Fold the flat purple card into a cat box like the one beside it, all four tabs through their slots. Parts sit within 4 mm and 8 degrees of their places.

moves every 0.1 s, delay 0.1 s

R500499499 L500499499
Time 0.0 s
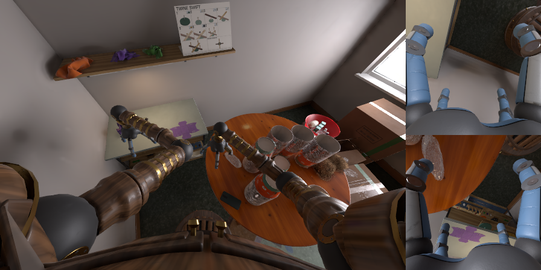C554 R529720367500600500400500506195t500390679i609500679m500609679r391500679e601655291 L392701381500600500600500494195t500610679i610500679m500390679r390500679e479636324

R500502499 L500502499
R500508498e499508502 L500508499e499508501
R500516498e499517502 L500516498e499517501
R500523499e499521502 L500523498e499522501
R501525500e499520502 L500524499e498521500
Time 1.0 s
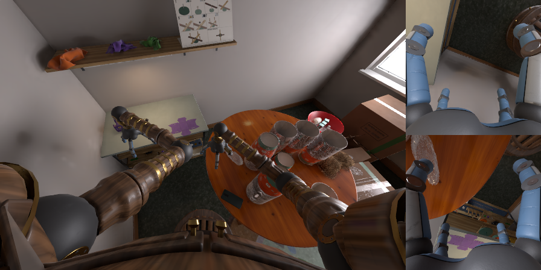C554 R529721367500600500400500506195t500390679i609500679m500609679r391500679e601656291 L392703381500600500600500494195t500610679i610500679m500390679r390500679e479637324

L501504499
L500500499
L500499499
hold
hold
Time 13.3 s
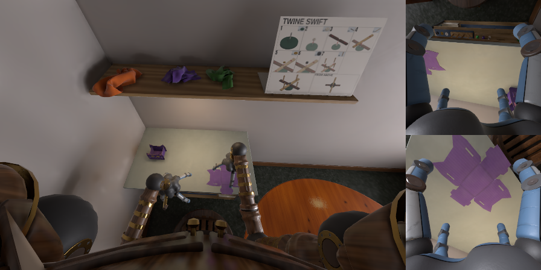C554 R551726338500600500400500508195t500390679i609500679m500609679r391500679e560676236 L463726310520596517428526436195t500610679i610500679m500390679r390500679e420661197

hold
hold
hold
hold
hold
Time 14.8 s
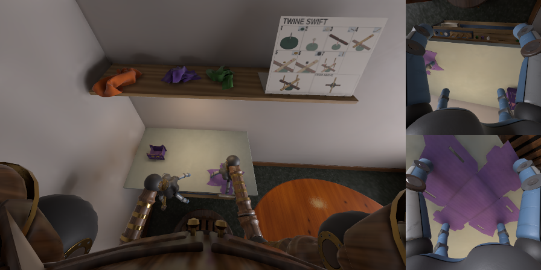C554 R549757334500600500400500508195t500390679i610500679m500610679r390500679e560675232 L461726309520596517428526435195t500610679i610500679m500390679r390500679e420660196

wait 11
Rr499500500
R500501499
hold
R500501499500499500500
R494501502500496500500
R486501505500491500500
R478501509500487500500m500501500
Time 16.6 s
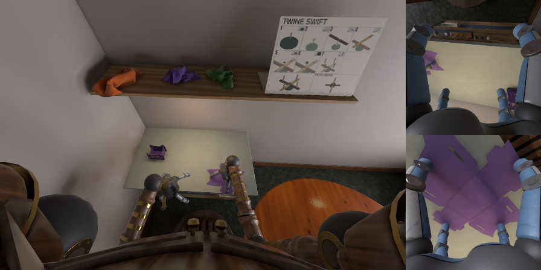C554 R548757335500600500400500506195t500390679i610500679m500609679r390500679e560675232 L461726309520596517428526435195t500610679i610500679m500390679r390500679e420660196

R472501511500484500500
R470501512500483500500
R470501511500482500500
R470501511500482500500r500501499 L500499499
R469501511500483500500t500501500
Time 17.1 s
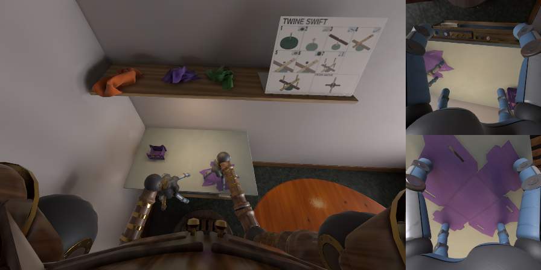C554 R534757341500600500403500477195t500390679i610500679m500610679r390499679e561676241 L461726309520596517428526435195t500610679i610500679m500390679r390500679e420660196

R470501511500483500500
R470500512500482500500r500501500
R470500512500482500500
R470501511500483500500
R475501509501485501500t500501501
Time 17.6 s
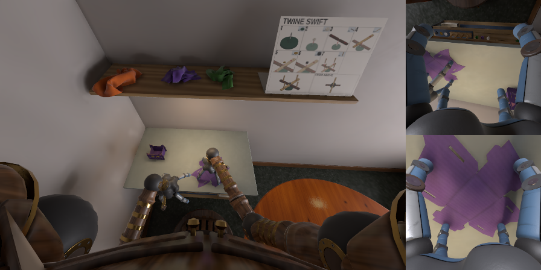C554 R518757348500600500415500447195t500390678i610500679m500610679r390500678e560675254 L461726309520596517428526435195t500610679i610500679m500390679r390500679e420660196

R480501506501488501500m499500499
R489500503500493500500r501500501
R496501501
hold
Ri499501501
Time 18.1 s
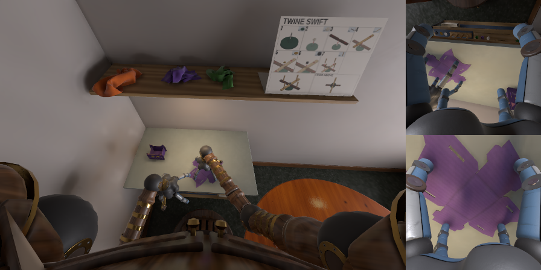C554 R509757352500600500426500433195t500390679i610500679m500610678r390500679e559674261 L461726309520596517428526435195t500610679i610500679m500390679r390500679e421660196

R500500499
R500491499m500500501 L504502502501500500500
R500477499i498500500 L508505506502500499500
R504464502500500501500i499500500 L512507509503500497500
R508458505t500499500i500499500 L515509511504500496500
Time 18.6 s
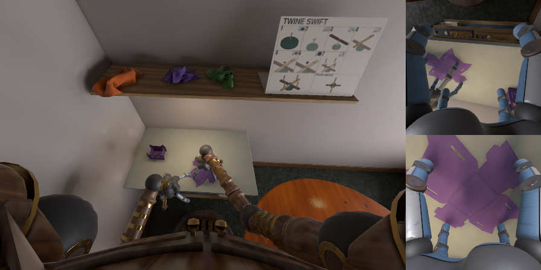C554 R509753352500600500426500433195t500391679i609501679m500611679r391500679e559674260 L463727310520596519428527436195t500610679i610500679m500390679r390500679e421661196

R516463512498500502500m500499500r499500500 L516510512504500496500
R526473522496500503500i501500500 L516510513504500496500
R533483529495500504500 L515510513504500496500
R535491531495500505500 L515510513504500496500
R536495532494500506500 L515509512504500496500
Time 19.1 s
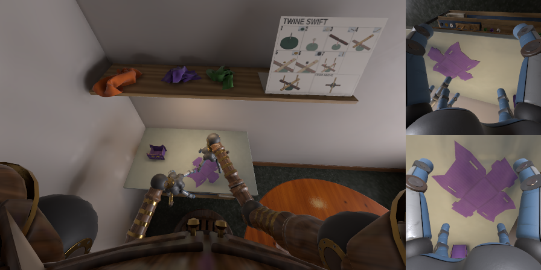C554 R519736361495600496426494433195t500390679i610500679m500609679r390500679e561673267 L471733317527593525431537438195t500610679i610500679m500390679r390500679e423663200

R537498532493500508500 L515510511504500495500
R531503526490500512500 L515509511504500495500
R523509518486500516500 L514509512504500496500
R514511511485500516500 L512508510504500497500
R506510505488501513500 L510506507503500497500
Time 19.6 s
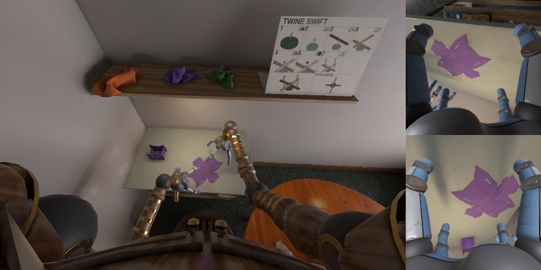C554 R536738375473593475431463437195t500390679i610500679m500609679r390500679e568663292 L480739325535588532434547441195t500610679i610500679m500390679r390500679e425665204

R502506501492501509500 L506503504
R500502498 L502501501
hold
hold
hold
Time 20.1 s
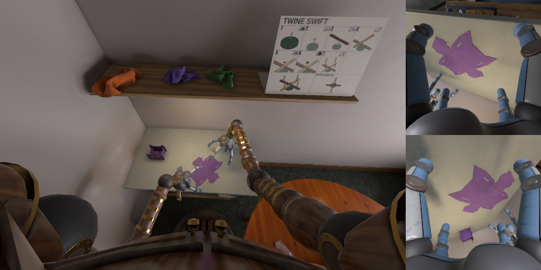C554 R536740376462586467436450442195t500390679i610500679m500609679r390500679e570660297 L482740327537587533435550442195t500610679i610500679m500390679r390500679e425666204

Lt500493503i496500502m500504502r504500502
Lt500459512i478498508m500522509r522499509
Lt500420509i451497512m499549513r549498512
Lt500393491i436495509m499564509r564497509
Lt500400469i446496504m499555504r556497504
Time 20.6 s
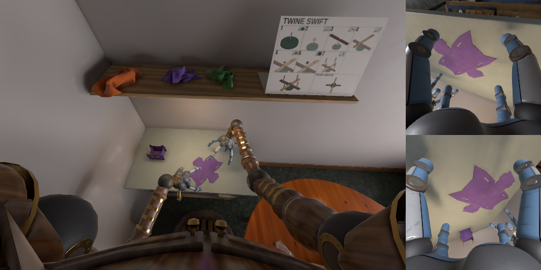C554 R536741376463587467436450442195t500390679i610500679m500609679r390500679e569660297 L482740327537587533435550442143t500571690i591498686m500408687r409499687e425666204

Lt500437470i466498500r534498500
Lt500473482i486499499m500514499r514499499
Lt500495496i493500499m500506498r506500498
Lt500507506i492502491m500512490r508501491
Lt500511508i491504471m501509470r508503472
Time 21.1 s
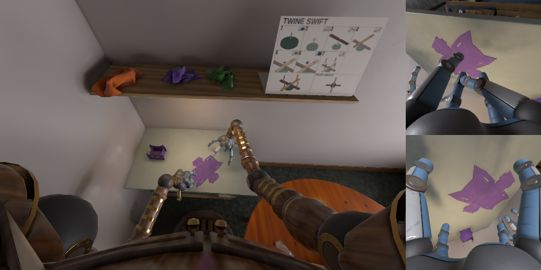C554 R536741376463587467436450442195t500390679i610500679m500609679r390500679e569660297 L482740327537587533435550442000t500474662i536495690m499464690r465496690e425666204

Lt500523515i498505450m501506451r504503451
Lt500521513i506503456m501496451r493503452
Lt500521514i509502470m501500466r490501473
Lt500509505i507500489m500496485
Li504500495m500496496r496500496
